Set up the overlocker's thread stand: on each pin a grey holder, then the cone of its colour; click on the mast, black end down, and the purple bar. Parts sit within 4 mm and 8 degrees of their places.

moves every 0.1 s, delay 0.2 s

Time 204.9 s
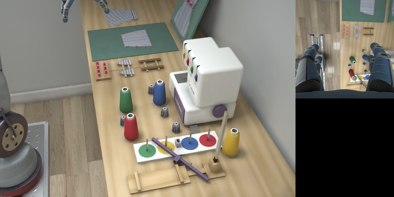C542 R445643527501595531597491524126t518426647i518574647m482574647r482426647e405563423

hold
R504501498500503500500t500504500i500496500m500496500r500504500
R511502495499507501500t500507500i500493500m500493500r500507500
R519504491499512501500t500510500i500491500m500491500r500509500
R526505488498516502500t500510500i500490500m500490500r500510500
R530506485498519502500t500508500i500490500m500490500r500510500
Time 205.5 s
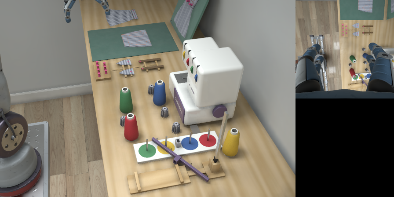C542 R448643526502595531598492518120t518432647i518568647m482568647r482432647e405563423

R531506484498520502500t500506500i500489500m500489500r500511500
R530506482498520501500t500505500i500489500m500489500r500511500
R530506481498520501500t500506500i500489500m500489500r500511500
R530506481498520501500t500507500i500489500m500489500r500511500
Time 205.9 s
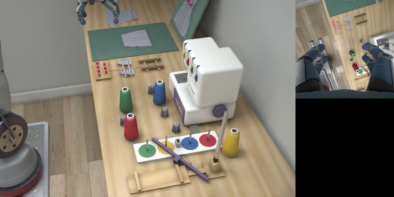C542 R460646520507596527600495492097t518442647i518555647m482555647r482445647e408563424

R530506480499521501500t500508500i500489500m500489500r500511500
R529506479499521501500t500508500i500489500m500489500r500511500
R528506478499521501500t500508500i500489500m500489500r500511500
R527506478499520501500t500508500i500489500m500489500r500511500
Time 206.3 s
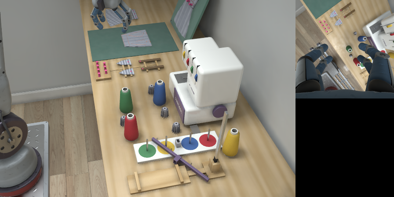C542 R473648512513597522593496464074t518451647i518542647m482542647r482458647e410563424

R527506477499520500500t500508500i500495500m500495500r500505500
R527505476499520500500t500509500i500495500m500495500r500505500
R526505475499521500500t500510500
R525505474499521500500t500506499i500489498m500489498r500511498
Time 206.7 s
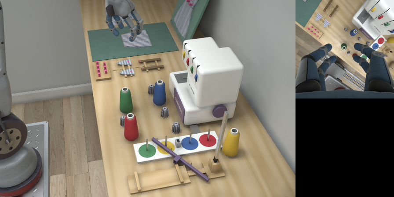C542 R484651503517597517579497439054t518462647i518531647m482531647r482469647e412564424

R524505474499521500500t500518495i500472490m500472490r500528490
R524505473499520500500t500502500i500502500m500502500r500498500
R523505473499520500500
R522505472500520499500
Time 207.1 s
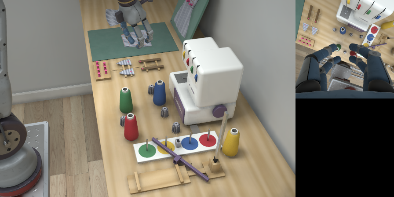C542 R495653492520597510558496418021t518477645i518513642m482513642r482487642e415564424

R521505471500521499500
R521505470500521499500i500502500m500502500r500498500
R520506470499521499500
R519505469499520499500
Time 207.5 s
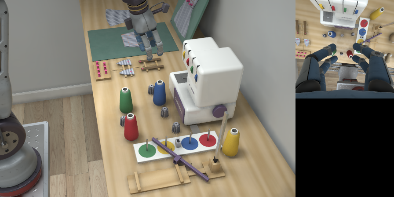C542 R504655481523597504532496405042t518471647i518529647m482529647r482471647e418565423

R518504469500520499500
R518504468500520498500
R517504468500521498500
R516505468500521498500
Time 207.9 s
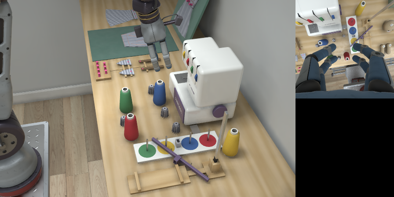C542 R513656468524597497504496400042t518471647i518529647m482529647r482471647e421565422

R515504467500520498500
R513504467500520498500
R513504466499520497500
R512504466499520497500
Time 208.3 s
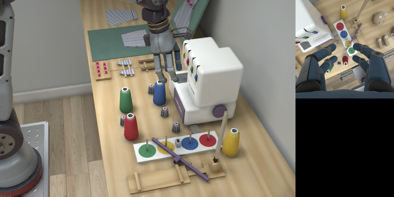C542 R519658455525596490475497403042t518471647i518529647m482529647r482471647e424566421

R512504465500520497500
R510504466500520497500
R509504467500520497500
R507503472500516498500
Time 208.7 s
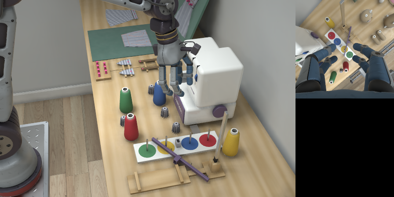C542 R525660441525595483448498414042t518471647i518529647m482529647r482471647e426566419

R505502479499512498500
R503501488499507499500
hold
R500500499
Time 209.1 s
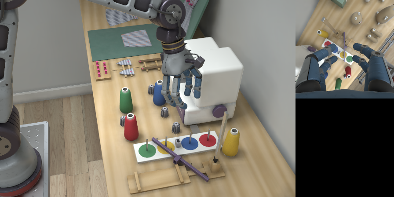C542 R527661430524595478432500427042t518471647i518529647m482529647r482471647e429566417

hold
hold
R500501500
R501505500e500504500
R501510500e501510500
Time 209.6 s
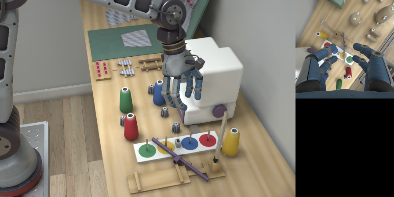C542 R528661430523595478431500428042t518471647i518529647m482529647r482471647e429567417

R502516500e501515500
R501519500e501518500
R501524500e501520500
R500528500e502521500
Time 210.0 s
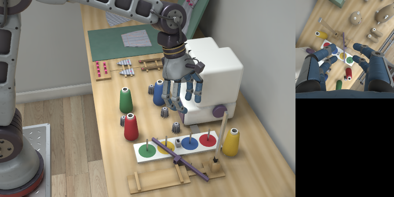C542 R528665430523595478431500428042t518471647i518529647m482529647r482471647e429570417

R500527500e502521500
R500523500e501520500
R499521500e500520500
R499522500e500520500
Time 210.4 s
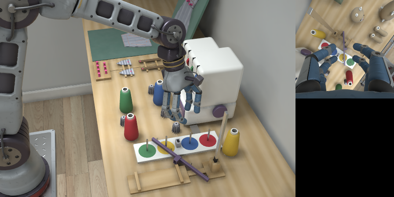C542 R528676430523595478431500428042t518471647i518529647m482529647r482471647e431578417

R500521500e500520500
R500520500e500520500
R500521500e500520500
R499522500e500520500
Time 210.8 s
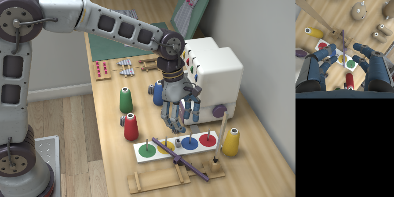C542 R528684430523595477431500428042t518471647i518529647m482529647r482471647e431587417

R500521500e499520500
R500521500e499521500
R500523500e500522500
R499522500e499522500
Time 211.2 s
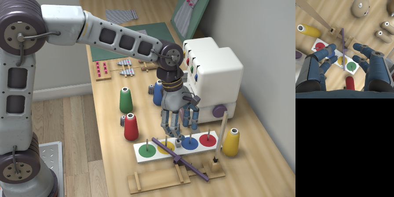C542 R528693429523595478431500428042t518471647i518529647m482529647r482471647e431595417

R499521500e498522500
R499522500e499522500
R500522500e499522500
R500522500e499522500
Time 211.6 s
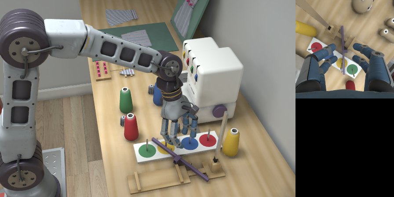C542 R528702429523595477431500428042t518471647i518529647m482529647r482471647e431604417

R500521500e499522500
R500522500e499522500
R500522500e499522500
R500521500e499522500
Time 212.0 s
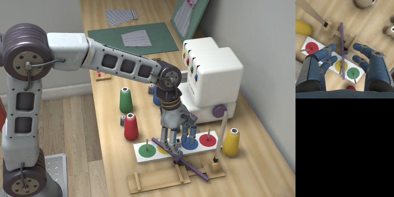C542 R527711429523595478431500428042t518471647i518529647m482529647r482471647e430613417

R500517500e498522500
R500513500e497519499
R500507500e498512500
hold
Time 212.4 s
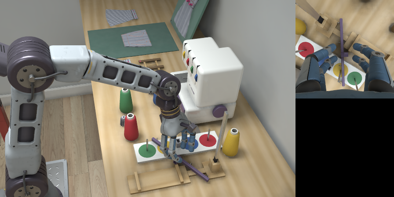C542 R528719429523595478431500428042t518471647i518529647m482529647r482471647e430622417

hold
hold
hold
R500501500
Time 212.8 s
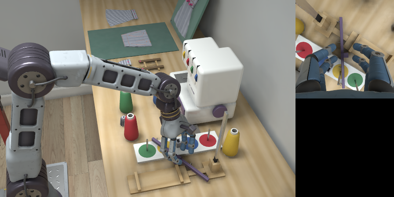C542 R528721429523595478431500428042t518471647i518529647m482529647r482471647e430625417

R501505500
R502513500
R502518500
R501517500
R500512500
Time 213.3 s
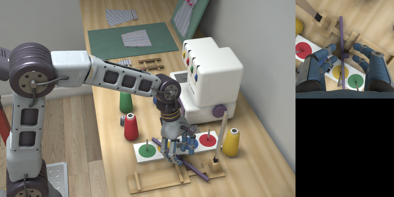C542 R528723430523595478431500428042t518471647i518529647m482529647r482471647e431625417

R500506500
hold
hold
Rm500492500r500508500
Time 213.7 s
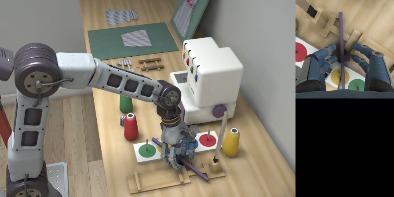C542 R528728430523595477431500428042t518471647i518529647m482529647r482471647e433626418

Rm500488502r500512502
Rm500488502r500512502
Rm500486500r500514500
Rm500487498r500514498
Rm500482495r500518495
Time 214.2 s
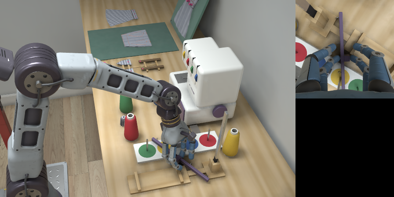C542 R528728429523595478431500428042t518471647i518529647m482520648r482480648e433626418

hold
hold
hold
R500492500
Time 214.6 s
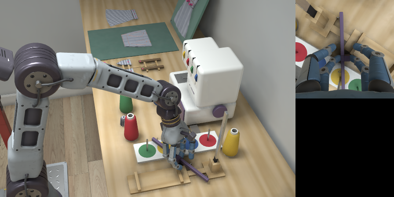C542 R528728430523595478431500428042t518471647i518529647m482517649r482483650e433626418

R500483500500499500500
R500475500500497499500
R499475499500494499500
R497475497499488500500
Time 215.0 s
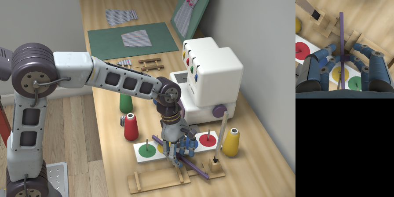C542 R528724430524595478431500427042t518471647i518529647m482517649r482482650e431626417

R496477494499484500500
R493481492500482500500
R491486490500481499500
R489491488500481499500
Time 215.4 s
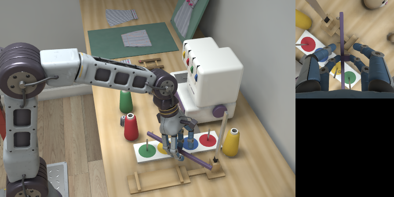C542 R527714428528594482445500416042t518471647i518529647m482517649r482482650e425624415

R489494486499481499500
R488497486499481499500
R488500486500481500500
R488503486500482500500
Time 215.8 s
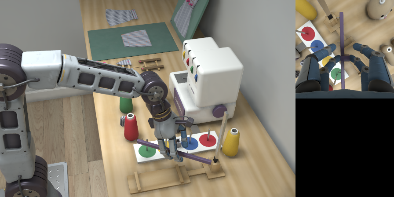C542 R523710423533594489470500405042t518471647i518529647m482517649r482482650e415622411

R489506487500481500500
R490509488500481499500
R491514489500481499500
R493518492499482499500
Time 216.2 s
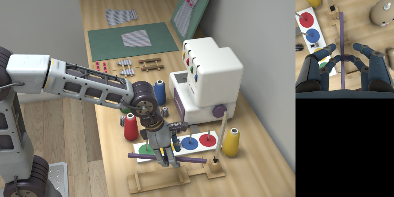C542 R519712418535594499496500400042t518471647i518529647m482517649r482482650e408622409

R496521495499484500500
R499521497500489500500
R500519499
R500511500500498500500
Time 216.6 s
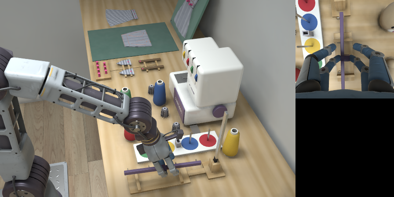C542 R516719415535593507519500402042t518471647i518529647m482517649r482482650e407622409

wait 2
R500500500
R500501500
R500504500
R500507500
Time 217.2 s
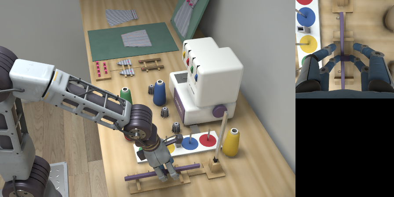C542 R516723415535593508522500402042t518471647i518529647m482517649r482482650e410622409

R501507500
R501505500
hold
hold
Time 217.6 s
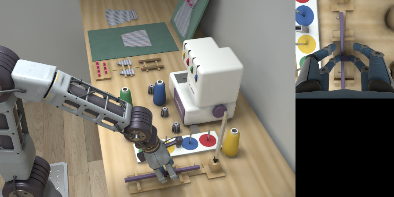C542 R516726415535593508522500402042t518471647i518529647m482517649r482482650e411622409

Rm500487496r500513496
Rm500496499r500504499
Rm500501500r500499500
Rt500499500i500501500
Rt500498500i500502500r500499500
Rt500498500m500501500
Rt500496500i500504500m500503499r500497499
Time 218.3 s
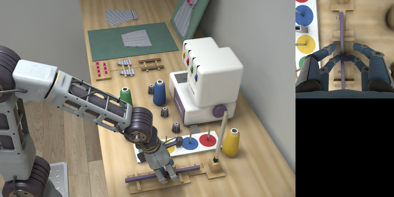C542 R516726415535593508522500402042t518471647i518529647m482519650r482481650e411622409

Rt500494500i500507500m500507498r500494498
Rm500508498r500493498
Rt500498500i500503500m500507498r500493498
Rm500507499r500493499
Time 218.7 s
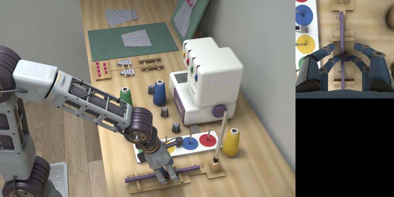C542 R516726415535593508522500402051t518466647i518533647m482521649r482478649e411622409

Rt500502500i500498500
Rt500503500
R500499500t500503500i500497500
Rt500503500i500497500
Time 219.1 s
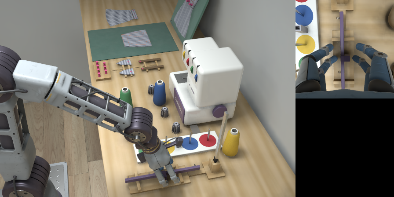C542 R516726415535593508522500402055t518465647i518536647m482530647r482470647e411622409

Ri500497500
hold
R500498500i500498500
R500489500
R500478502500499500500
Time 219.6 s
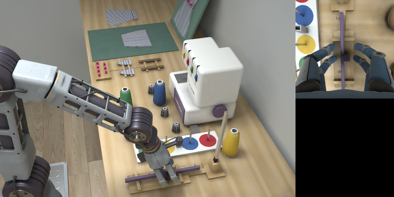C542 R516726415535593508522500402048t518468647i518532647m482531647r482469647e411622409

R502466511500496499500
R505462522501493499500
R509467536501490498500
R512479546501488498500
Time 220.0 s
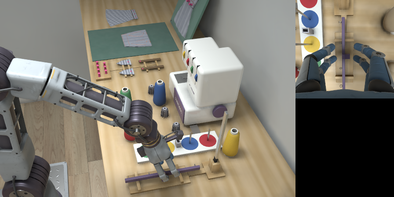C542 R517718416535593509524500403047t518468647i518531647m482531647r482469647e408622409

R514489553501487498500
R514494554501486498500
R514498554501486498500
R514501554502486497500
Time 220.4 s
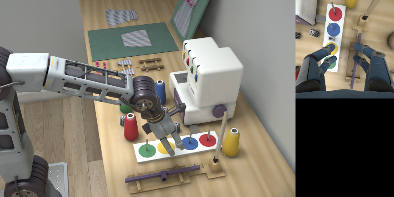C542 R521708434535592515539500408047t518468647i518531647m482531647r482469647e409622410

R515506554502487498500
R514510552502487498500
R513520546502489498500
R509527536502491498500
